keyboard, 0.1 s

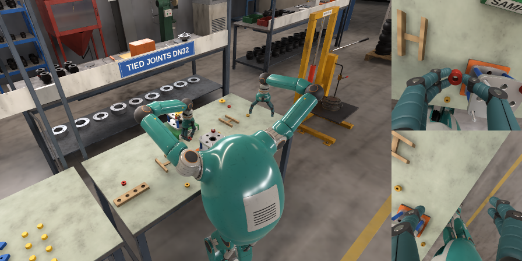R 380 890 1451, 1 100 0, 96 -1 -28, 121, tips 0 -70 145, 12 68 146, -12 68 147. L -85 961 1311, 1 100 0, 66 -1 75, 17, tips 0 17 144, 12 -17 145, -12 -17 146. Base. Camera 1111, -3 57 82, 100 5 0

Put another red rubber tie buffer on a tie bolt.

R> x1 L> d21 r3 w6 e3 x15 thumb 0 1 1
